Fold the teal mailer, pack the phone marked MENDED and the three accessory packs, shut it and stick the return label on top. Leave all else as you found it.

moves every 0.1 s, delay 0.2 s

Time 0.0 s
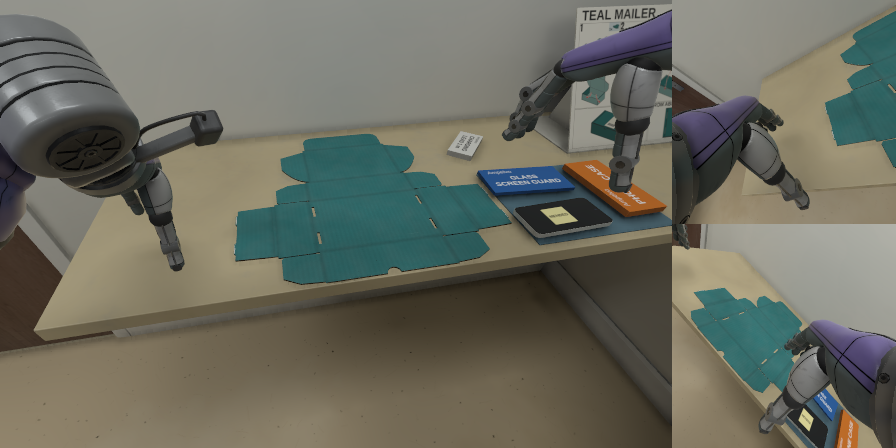C542 R559544326500600500451500587096t515488623i521606624m504606625r487607622e612490243 L448569323500600500549500413096t515512623i521394624m504394625r487393622e405538252 E471542

hold
B499498496
B497492487
B494485474
B491477462
B489472452
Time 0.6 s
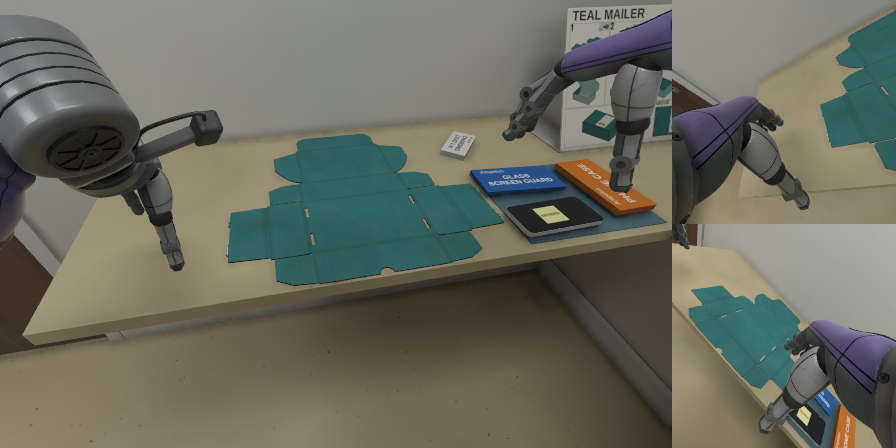C542 R559544326500600500452500587096t515488623i521606624m504606625r487607622e612490244 L448569323500600500549500413096t515512623i521394624m504394625r487393622e404538251 E471542

B487468445
B486466442
B486467443
B488470448
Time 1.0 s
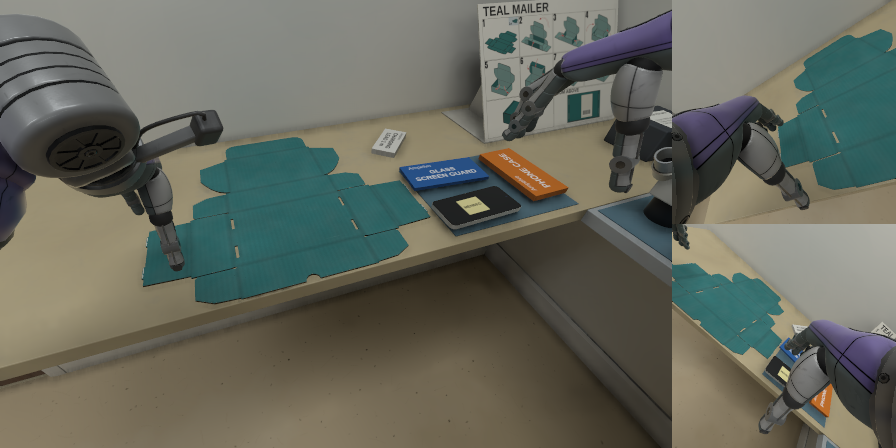C542 R559544326500600500451500587096t515488623i521606624m504606625r487607622e612490243 L448569323500600500549500413096t515512623i521394624m504394625r487393622e405538252 E471542

B490474456
B492480467
B495488480
hold
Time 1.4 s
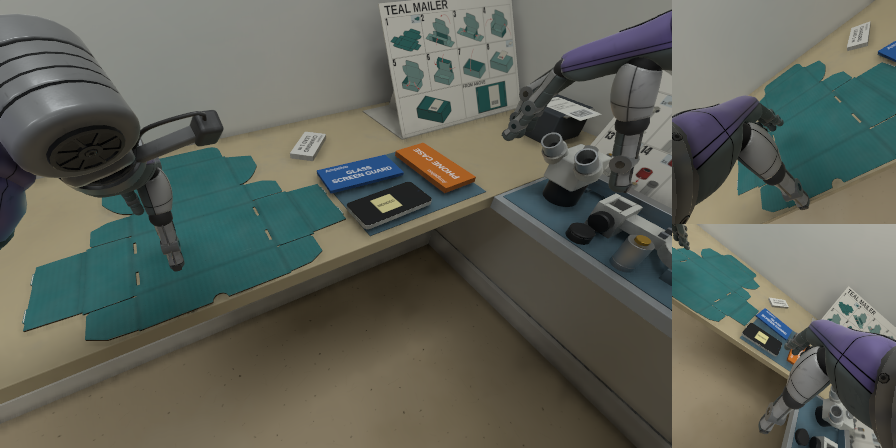C542 R559544326500600500451500587096t515488623i521606624m504606625r487607622e612490243 L448569323500600500549500413096t515512623i521394624m504394625r487393622e404538252 E471542

hold
hold
hold
hold
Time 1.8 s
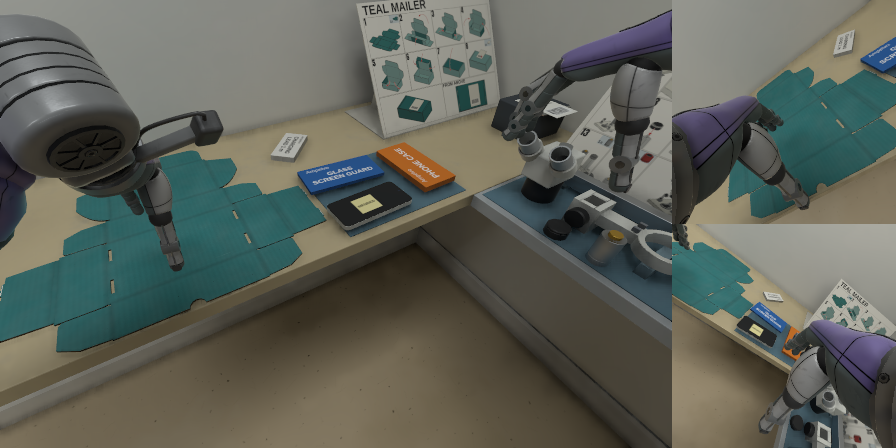C542 R559544326500600500451500587096t515488623i521606624m504606625r487607622e613490243 L448569323500600500549500413096t515512623i521394624m504394625r487393622e405538252 E471542

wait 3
R500500501
R499500504500501502500e502504505
R497501509499502504500e506509510
R496502513499503506500e507513515
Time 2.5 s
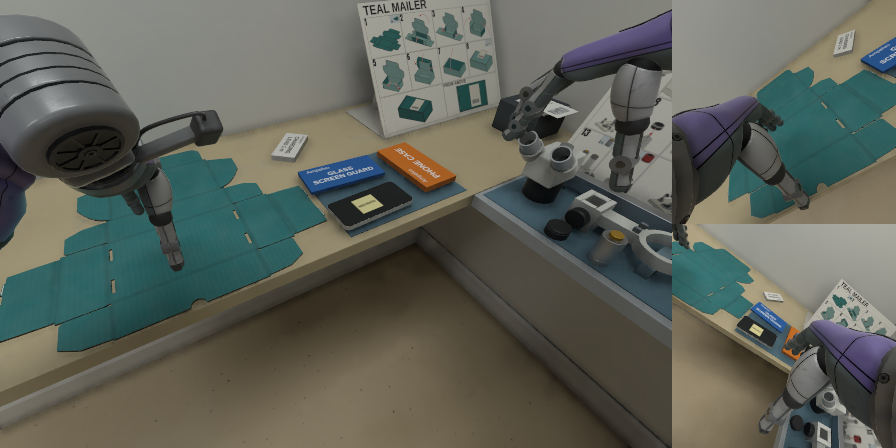C542 R559544326500600500451500587096t515488623i521606624m504606625r487607622e612490243 L448569323500600500549500413096t515512623i521394624m504394625r487393622e405538252 E471542

R494502516499504507500e508516519
R491503520498505509500e509520524
R489503524497506510500e509524529
R487505527497507512500e507529533
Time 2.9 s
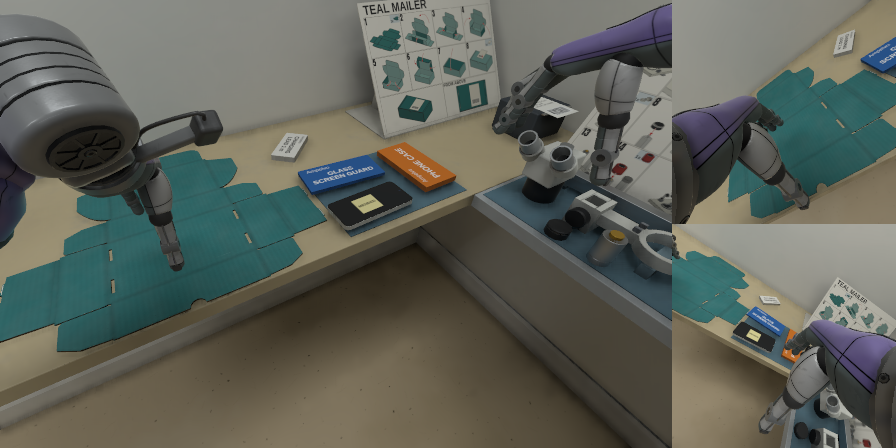C542 R556545331491600499456497590096t515488623i521606624m504606625r487607622e616497251 L448569323500600500549500413096t515512623i521394624m504394625r487393622e405538252 E471542

R484506530496508513500e505532536
R480508532495509514500e502534539
R476509534494509514500e497536543
R471511535493510515500e492538545
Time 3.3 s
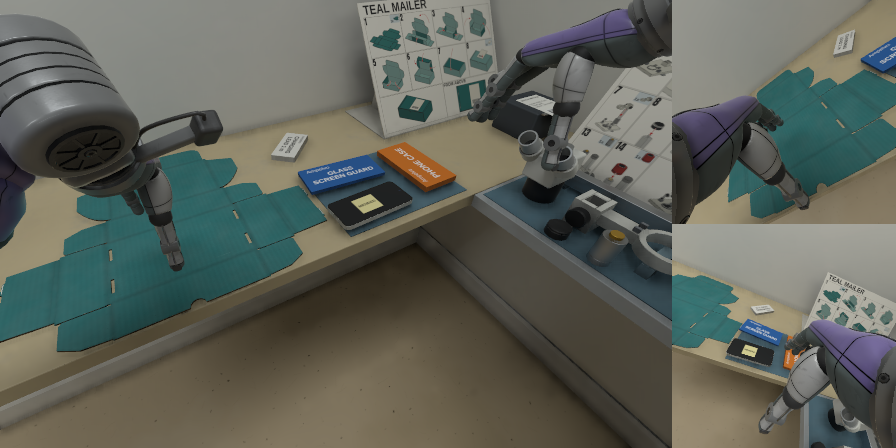C542 R550547343473596495466496594096t515488623i521606624m504606625r487607622e618510266 L448569323500600500549500413096t515512623i521394624m504394625r487393622e405537252 E471542

R467513534492510515500e487538544
R462514534490511515500e481539546
R457514533489511514500
R452515531489511514500
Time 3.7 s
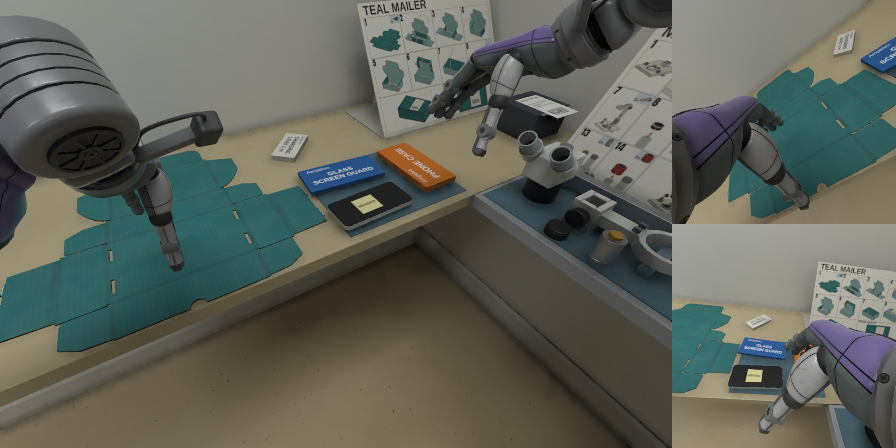C542 R536551357452587489480501598096t515488623i521606624m504606625r487607622e613526285 L448569323500600500549500413096t515512623i521394624m504394625r487393622e405538252 E471542

R448514528488510514500
R447513524488510512500
R445513520488509511500
R444513516488509510500
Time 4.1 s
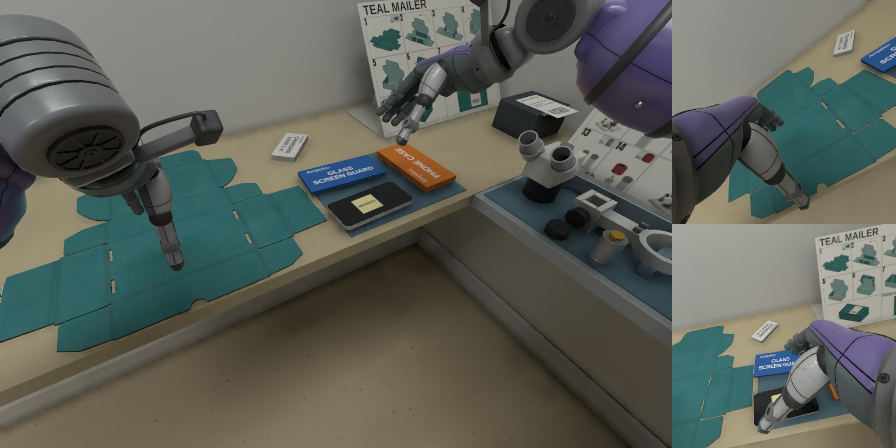C542 R516556369434573483493516598096t515488623i521606624m504606625r487607622e598541303 L448569323500600500549500413096t515512623i521394624m504394625r487393622e405538252 E471542

R444512512488509508500
R447510507489508507500
R449508504490507506500
R454507501491506505500
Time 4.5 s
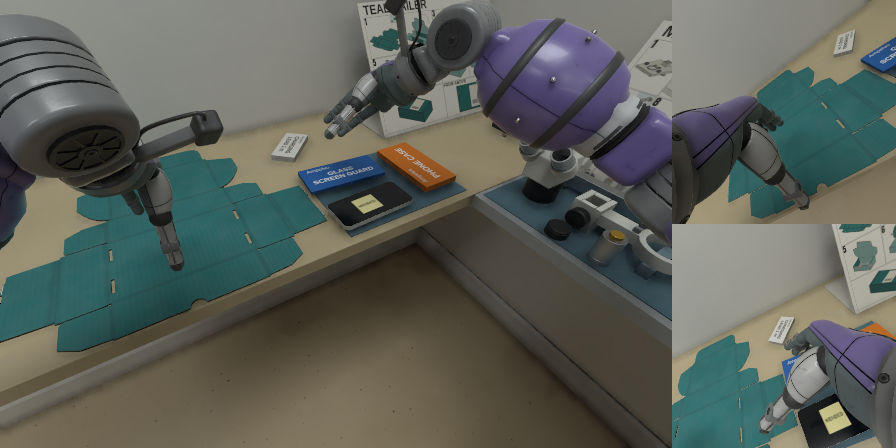C542 R495561375424562480501531595096t515488623i521606624m504606625r487607622e584548311 L448569323500600500549500413096t515512623i521394624m504394625r487393622e405538252 E471542

R460506499492505504500
R465505498494504503500
R472503498495503502500
R480503498496503501500e481506503
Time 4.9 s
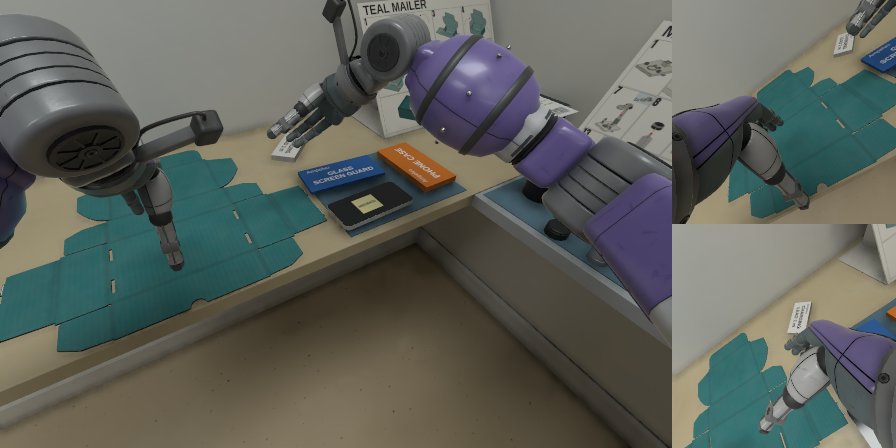C542 R476563376418553479506544589096t515488623i521606624m504606625r487607622e569552317 L448569323500600500549500413096t515512623i521394624m504394625r487393622e405538252 E471542

R488501498498502501500
R494501499
hold
hold
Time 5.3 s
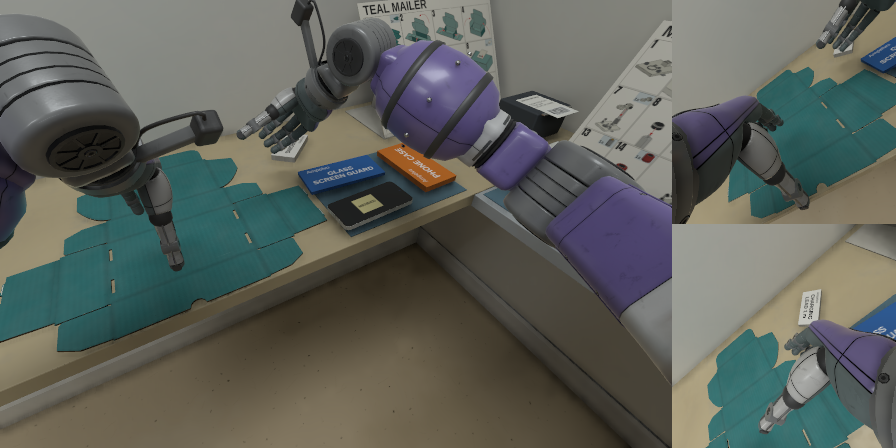C542 R466564375416550479508550587096t515488623i521606624m504606625r487607622e561554319 L448569323500600500549500413096t515512623i521394624m504394625r487393622e405538252 E471542

hold
E512502
E539506
E572512
E596516
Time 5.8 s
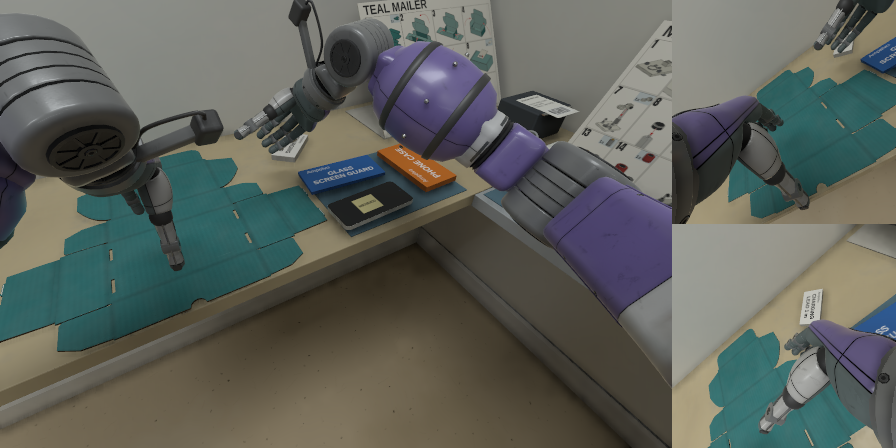C542 R469564376416550481510549586096t515488623i521606624m504606625r487607622e562554318 L450569324500600500547500412096t515512623i521394624m504394625r487393622e405537254 E472542

E601517
E582514
hold
hold
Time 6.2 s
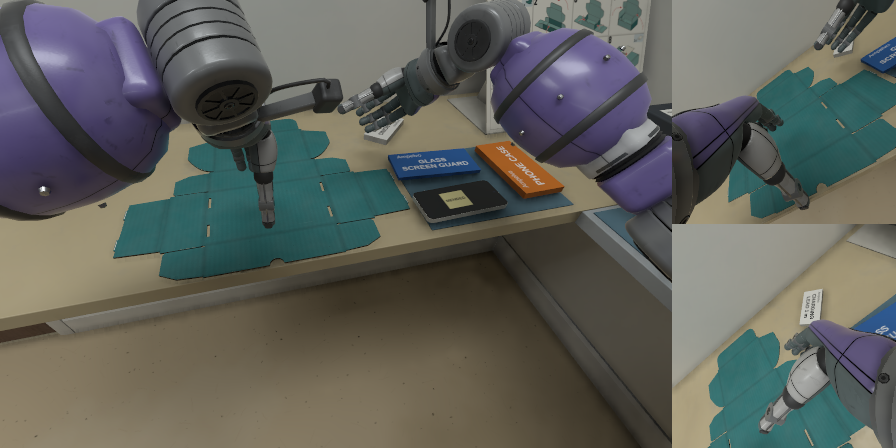C546 R523563377414550512540549577096t515488623i521606624m504606625r487607622e590553290 L487568337500600500513500401096t515512623i521394624m504394625r487393622e420536287 E493546

hold
hold
hold
hold
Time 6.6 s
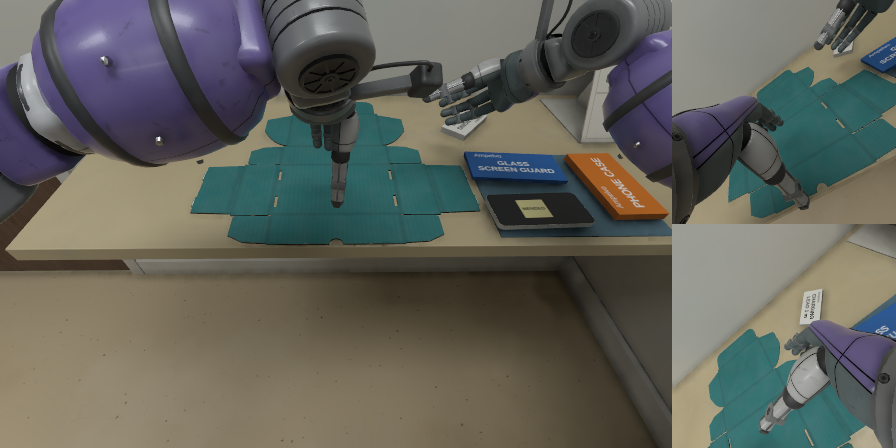C547 R542563373417550523549549572096t515488623i521606624m504606625r487607622e596553278 L500568337500600500500500400096t515512623i521394624m504394625r487393622e428536296 E500547

hold
Lt502499500i500499499
Lt527482502i501494497m500494499r500498500
Lt554452492i503477488m500480496r499489496
Lt556424473i504470481m500466487r497476488
Lt524412456i504474480m500467484r496472483
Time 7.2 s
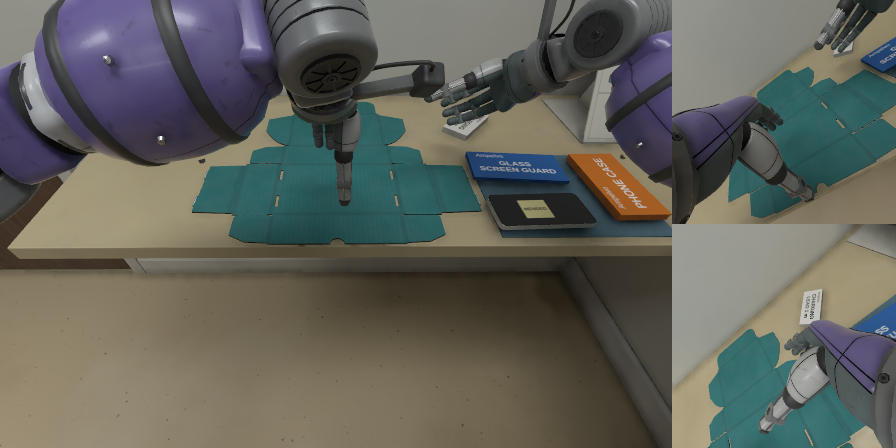C547 R542563373417550523549549572096t515488623i521606624m504606625r487607622e596553278 L500568337500600500500500400096t532503625i522391622m504390625r487392621e428536296 E500547

Lt488429459m500479486
Lm500490491r498490492
Lt483484491i501495495m501492492r499492492
Lt492495497m501495495
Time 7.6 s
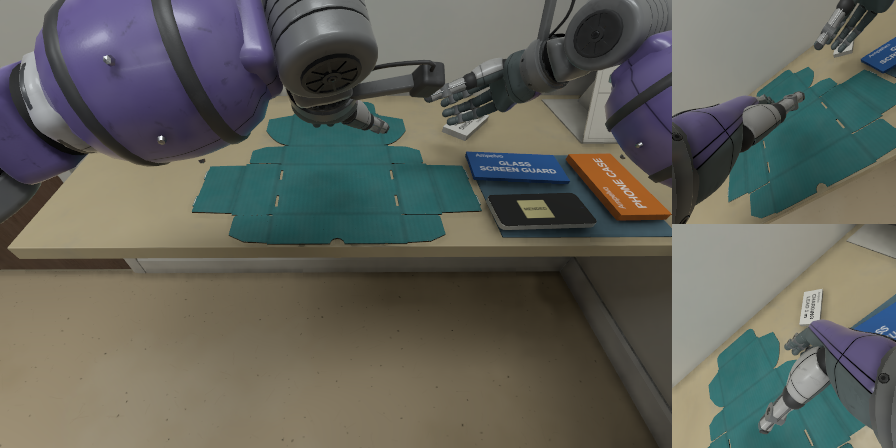C547 R542563373417550523549549572096t515488623i521606624m504606625r487607622e596553278 L500567337500600500500500400034t568406580i526360601m504353608r484362605e428536296 E500547

R500503501 L494501503500502501500m500497497
R500511503 L479504510501509502500t498499500i500499498
R500519505 L464506516501514503500i500499498
R499522506 L456507519502517503500t500499500
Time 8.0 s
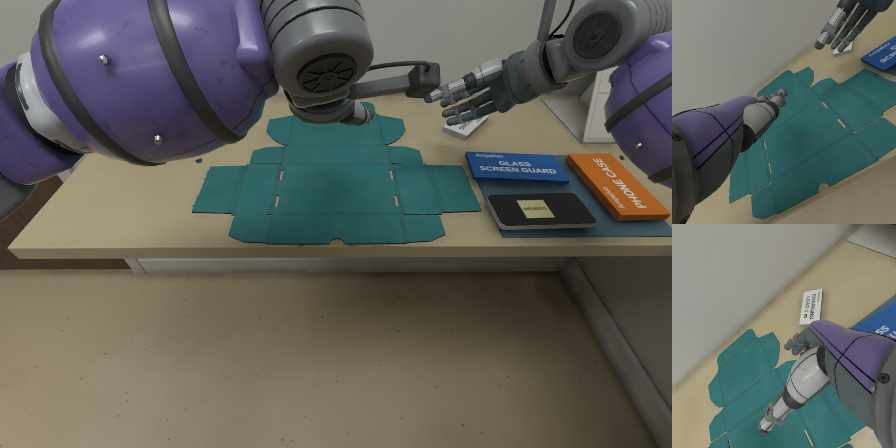C547 R542564374416550523549549572096t515488623i521606624m504606625r487607622e596553278 L497568339498600500495500400030t556397575i527356597m504347602r483356598e424536295 E500547

R500522507 L454508521502518503500i500499498
R500522506 L454508521502518503500e464501478
R500519505 L454508521502518504500e467499478
R500510503 L455508520502518504500
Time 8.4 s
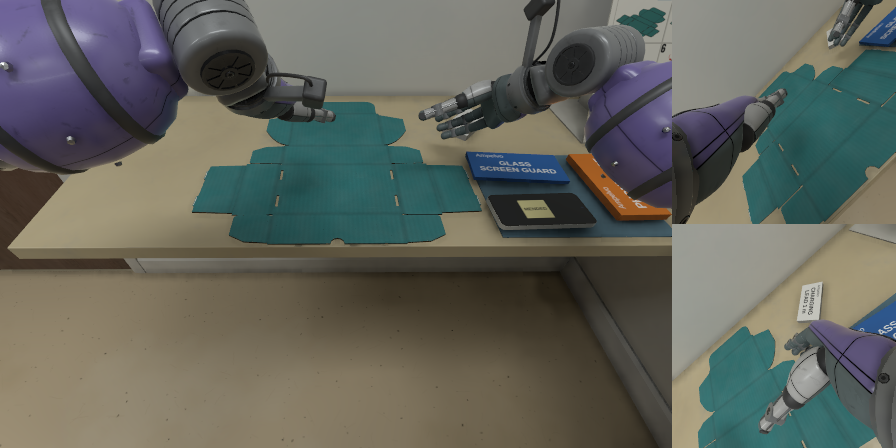C547 R542574377416550523549549572096t515488623i521606624m504606625r487607622e594557278 L478571348494600504470502405029t556396575i526359600m504347602r483356598e408538287 E500547

L454508520501518504500
L454507520502518503500
L454507520502518503500
L454509520502518504500
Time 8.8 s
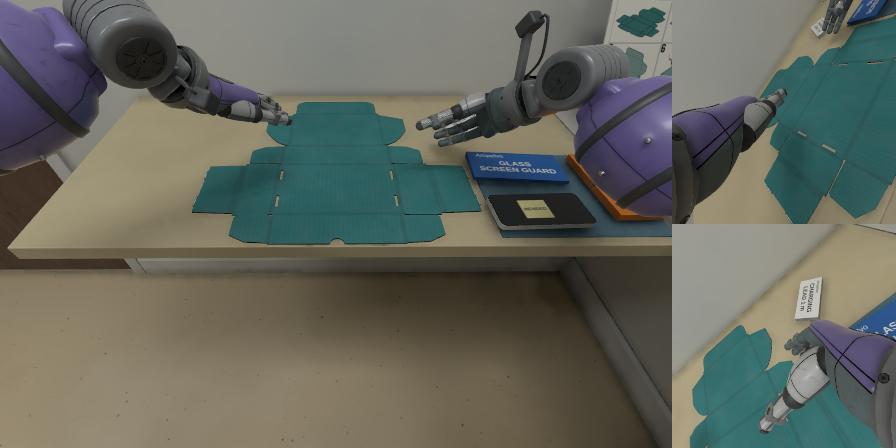C547 R542576377416550523549549572096t515488623i521606624m504606625r487607622e593558278 L462574355491599507449501414028t555396575i526359600m504347602r483356598e401538281 E500547

L455508521502518504500
L454508521502518504500
L456512521502518504500
L463521520502515504500
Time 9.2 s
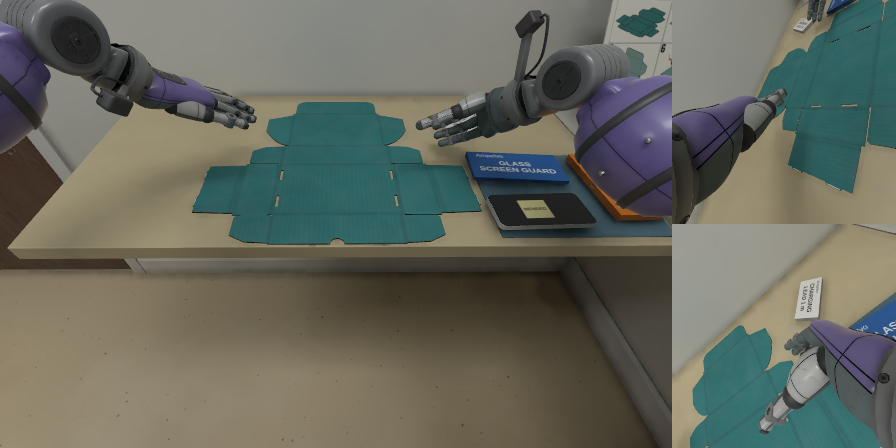C547 R542576377417550523549549572096t515488623i521606624m504606625r487607622e593558278 L443577364489599512429501430028t555396575i526359600m504347602r483356598e397539277 E500547

L473530520502511503500e515507513
R500500500499500501500 L486536516501506502500
L496531511
R500500500500500500500 L500519505
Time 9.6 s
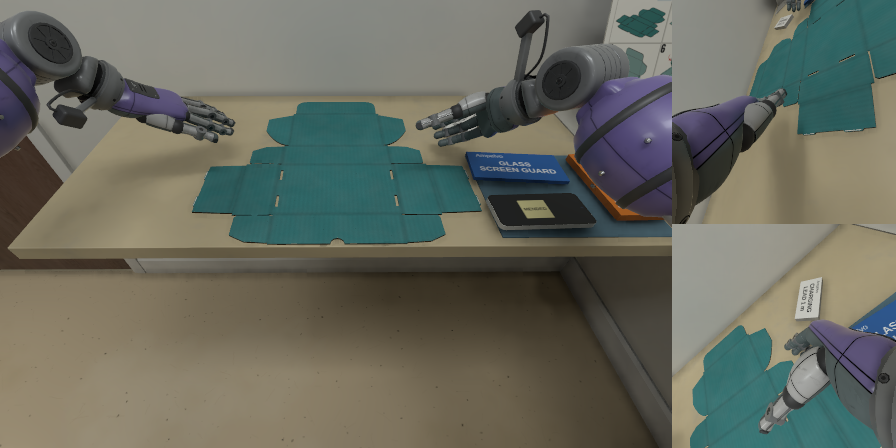C547 R542576377417550523549549572096t515488623i521606624m504606625r487607622e593558278 L429587372488598517417499445028t555396575i526359600m504347602r483356598e401542280 E500547

hold
hold
hold
R500511497 L499510497
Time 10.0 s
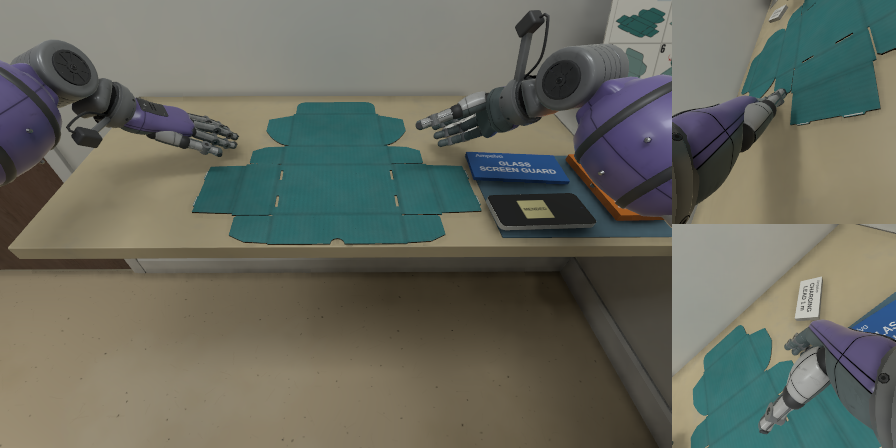C547 R542576377416550523549550572096t515488623i521606624m504606625r487607622e593558279 L429593374487598517416499445028t555396575i526359600m504347602r483356598e405545283 E500547

R499521495 L499519494
R499523496 L499522494
R500517499 L500517498
R500510500 L499511500i500499498
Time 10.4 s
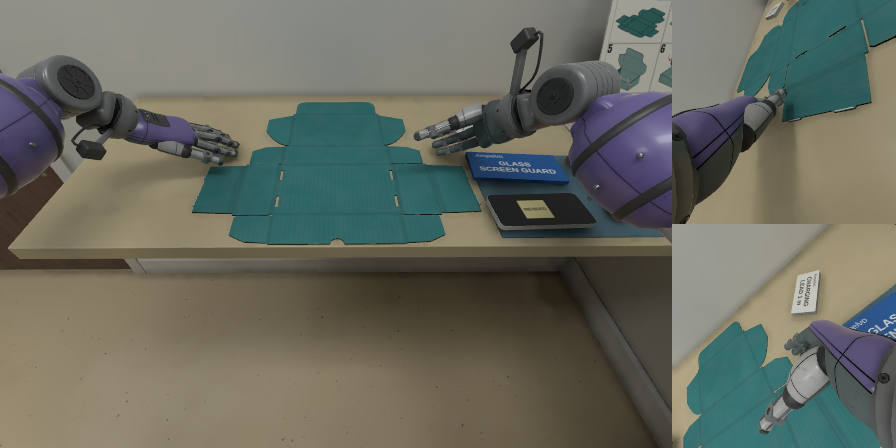C547 R541582376416550523549550572096t515488623i521606624m504606625r488606622e594561277 L429599372487598517416499445028t555396575i526359600m504347602r483356598e404548281 E500547

L500508500i501499498
Rr497504499 Li502499498
Lm501501501
R499506499r496506499 L500505500i503500498
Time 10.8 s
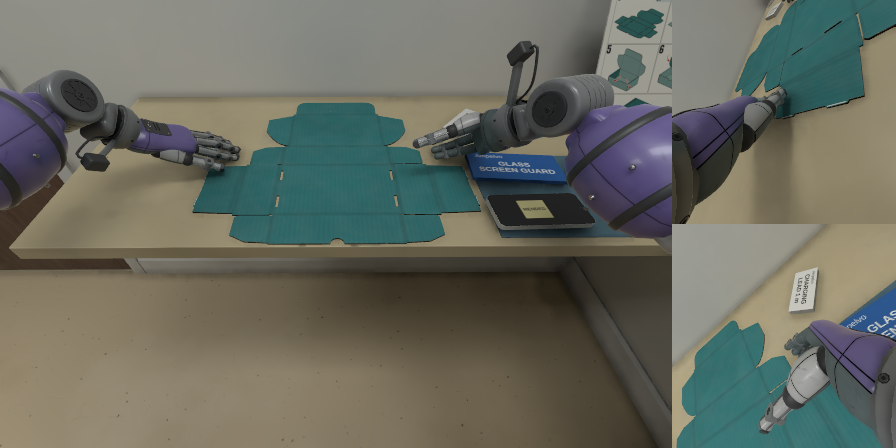C547 R542584376417550524550548572096t515488623i521606624m504606625r491603622e594562277 L428601373489598519416501445030t555396575i525357597m504346601r483356598e403549281 E500547

R499504496r495506499 L500503497i503500498m501501502
R499503493r495507499 L500502493i503500498
R500501491 L501500491i504500498m501502502
R500501489r494504499 L501499488i504500498
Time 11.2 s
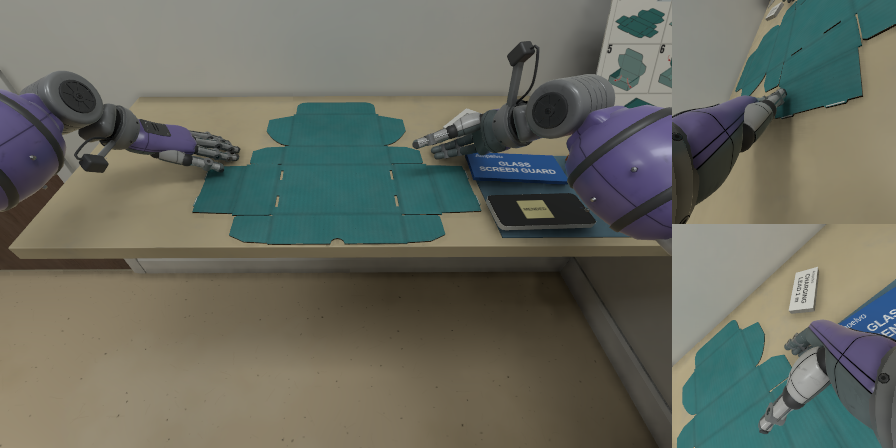C547 R541583375417550523549548572096t515488623i521606624m504607625r491607622e595562275 L428601371489598518417501445030t555396575i525356597m504345601r483356598e402549279 E500547

R500501483r493503499 L500500483i504499496
R500502477r493502499 L499501477i503498495
R501503473r492501500e518499482 L500501474i502500497m502501501e480495480
R500503473r493500500 L500501474i500497495m502501502
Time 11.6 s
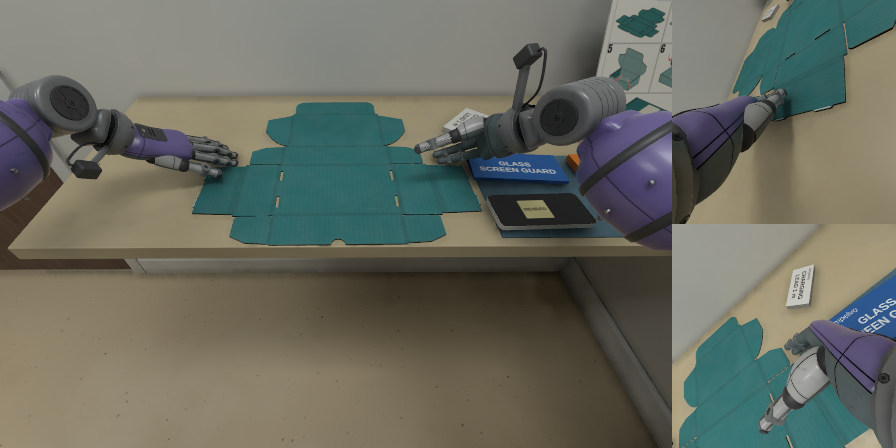C547 R541582370417550523549549572096t515488623i521606624m504607625r489609621e597562273 L428600366488598518417500445030t555396575i528356596m504347601r483356598e398549276 E500547

R500504473r493499500 L500500474i499499500
R500504473r494499500 L500501474i498500501
R500504472 L500500474i498502504m501501501
R500504473r495500501 L500501475i499502504
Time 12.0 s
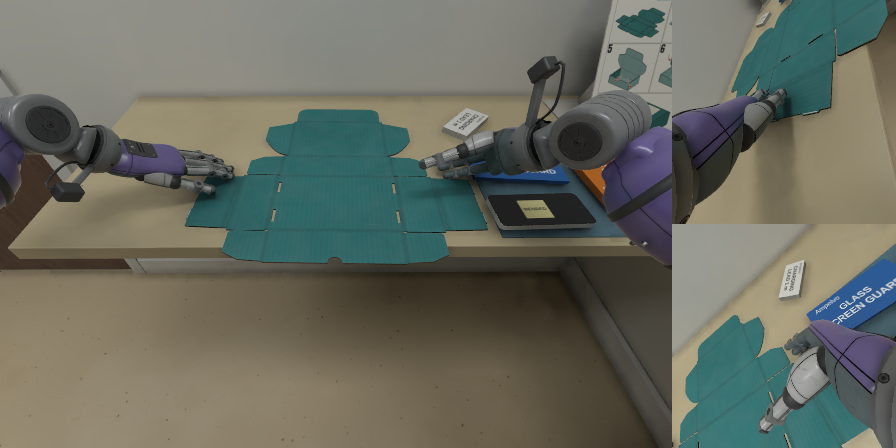C547 R541582359417550524549548572096t515488623i521606624m504607625r487608621e604562265 L428600355487598518417499445032t555396575i529354592m505346601r483356598e390547267 E500547

R500504473 L500501475i499501502
R500504474 L500501476i500502503m501502502
R500504483r495500500 L500501484i500503504
R500504492 Li500503504m501502502
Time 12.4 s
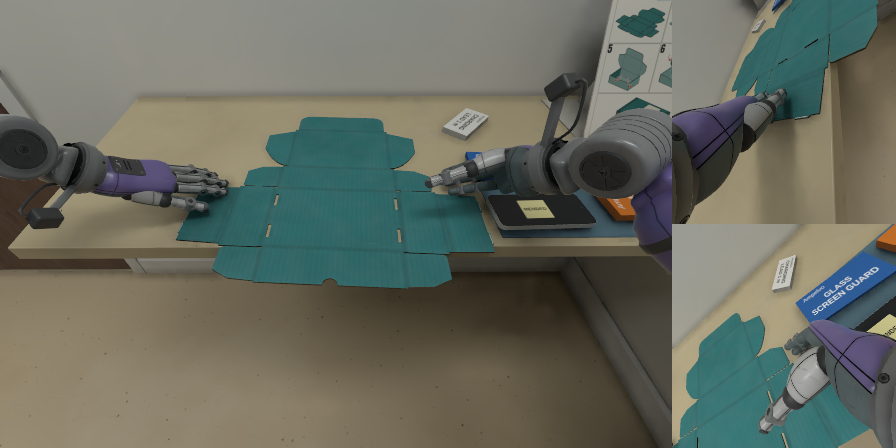C547 R541582348417550524549548572096t515488623i521606624m504607625r487607622e610561258 L428600344487598518417499445031t555396575i527354594m504346601r483356598e384546259 E500547

hold
Li500503504
R499504499 L500502500
R497504495r496501499 L498502496i500504503
R496504491 L496502492m502501501
